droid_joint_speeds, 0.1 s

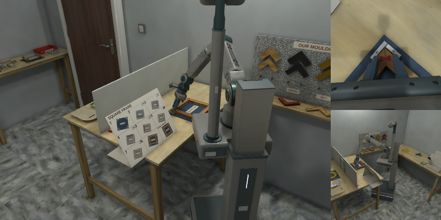R joints 0 59 33 102 -14 19 -66, 514 300 41, -4 40 -92, 99 10 0, 30. Torso joints 599. Base. Camera -1151 389 972, 87 -1 -50, -4 -100 -4

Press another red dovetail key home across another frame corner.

[-0.55, -0.31, -0.44, -0.09, 0.00, 0.33, 0.40, 0.73, 0.000, 0.000, 0.000, 0.00]
